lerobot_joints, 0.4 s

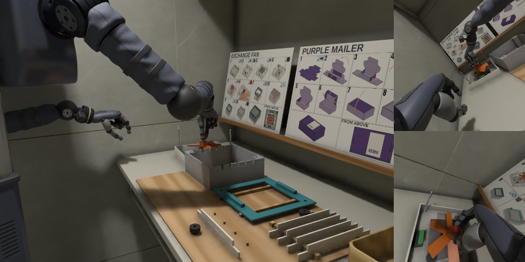R joints 28 36 -35 87 45 -55 5, 590 -227 899, 0 5 -100, 93 37 2, 16, tips 15 32 124, 24 63 125, 6 62 125, -11 42 56, -22 42 51. L joints -25 9 -33 124 -17 -29 10, 370 -5 929, 47 -24 -85, -76 39 -53, 12, tips 15 -28 124, 15 -66 125, 6 -44 74, -10 -40 66, -21 -40 59. Torso joints 821. Base. Camera -427 -875 1189, 81 54 -22, 55 -83 -3
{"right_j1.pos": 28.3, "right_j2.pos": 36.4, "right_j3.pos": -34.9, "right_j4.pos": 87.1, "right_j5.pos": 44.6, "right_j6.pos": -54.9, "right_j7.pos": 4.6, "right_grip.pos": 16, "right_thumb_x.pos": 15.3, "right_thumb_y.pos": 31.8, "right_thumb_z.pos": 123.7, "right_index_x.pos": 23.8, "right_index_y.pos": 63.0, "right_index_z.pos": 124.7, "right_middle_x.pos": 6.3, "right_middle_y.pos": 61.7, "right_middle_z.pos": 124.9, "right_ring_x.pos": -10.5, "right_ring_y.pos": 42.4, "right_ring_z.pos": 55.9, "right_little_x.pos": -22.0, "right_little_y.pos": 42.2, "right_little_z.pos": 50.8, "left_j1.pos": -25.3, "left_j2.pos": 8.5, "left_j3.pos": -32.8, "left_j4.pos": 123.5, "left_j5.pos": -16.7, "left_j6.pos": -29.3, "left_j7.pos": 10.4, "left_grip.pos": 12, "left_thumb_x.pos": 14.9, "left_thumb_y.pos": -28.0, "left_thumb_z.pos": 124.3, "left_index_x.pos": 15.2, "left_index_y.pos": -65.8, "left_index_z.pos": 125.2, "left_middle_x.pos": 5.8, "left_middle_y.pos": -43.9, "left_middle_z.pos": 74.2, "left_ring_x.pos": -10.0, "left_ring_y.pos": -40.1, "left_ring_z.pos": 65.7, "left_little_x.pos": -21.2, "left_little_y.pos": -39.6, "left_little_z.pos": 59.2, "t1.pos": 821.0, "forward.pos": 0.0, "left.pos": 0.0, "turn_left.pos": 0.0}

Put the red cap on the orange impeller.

{"right_j1.pos": 27.9, "right_j2.pos": 36.1, "right_j3.pos": -35.1, "right_j4.pos": 86.3, "right_j5.pos": 44.5, "right_j6.pos": -54.0, "right_j7.pos": 4.1, "right_grip.pos": 21, "right_thumb_x.pos": 15.3, "right_thumb_y.pos": 28.7, "right_thumb_z.pos": 123.9, "right_index_x.pos": 24.1, "right_index_y.pos": 66.2, "right_index_z.pos": 125.0, "right_middle_x.pos": 6.4, "right_middle_y.pos": 65.0, "right_middle_z.pos": 125.0, "right_ring_x.pos": -10.7, "right_ring_y.pos": 42.6, "right_ring_z.pos": 55.7, "right_little_x.pos": -21.3, "right_little_y.pos": 41.3, "right_little_z.pos": 51.4, "left_j1.pos": -25.3, "left_j2.pos": 8.5, "left_j3.pos": -32.8, "left_j4.pos": 123.6, "left_j5.pos": -16.7, "left_j6.pos": -29.3, "left_j7.pos": 10.4, "left_grip.pos": 12, "left_thumb_x.pos": 14.8, "left_thumb_y.pos": -28.5, "left_thumb_z.pos": 124.0, "left_index_x.pos": 14.9, "left_index_y.pos": -65.5, "left_index_z.pos": 125.1, "left_middle_x.pos": 5.7, "left_middle_y.pos": -44.0, "left_middle_z.pos": 74.5, "left_ring_x.pos": -10.0, "left_ring_y.pos": -40.2, "left_ring_z.pos": 65.5, "left_little_x.pos": -20.9, "left_little_y.pos": -39.6, "left_little_z.pos": 59.2, "t1.pos": 821.0, "forward.pos": 0.0, "left.pos": 0.0, "turn_left.pos": 0.0}
